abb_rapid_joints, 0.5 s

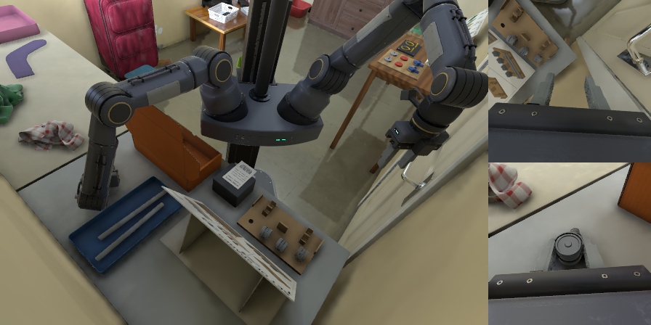R joints 47 74 -10 65 -54 81 -21, 191 -583 18, -88 -15 -45, -17 98 0, 38. L joints 3 18 10 89 -23 77 13, 461 249 403, 0 0 -100, 0 100 0, 46. Torso joints 585. Base. Camera 857 -229 868, -63 16 -76, 9 99 13
T_ROB_R: MoveAbsJ [47.2,74.3,-9.5,64.7,-53.5,80.8,-20.5], vmax, fine, tool0;
T_ROB_R: g_MoveTo 38.2;
T_ROB_L: MoveAbsJ [2.6,17.6,9.5,89.0,-23.4,77.0,12.5], vmax, fine, tool0;
T_ROB_L: g_MoveTo 46.4;
Set_torso [584.6];
Set_base [0.0,0.0,0.0];

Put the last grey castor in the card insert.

T_ROB_R: MoveAbsJ [44.3,64.5,-9.1,75.2,-53.1,80.1,-20.7], vmax, fine, tool0;
T_ROB_R: g_MoveTo 0.0;
Set_base [0.2,-0.2,0.0];
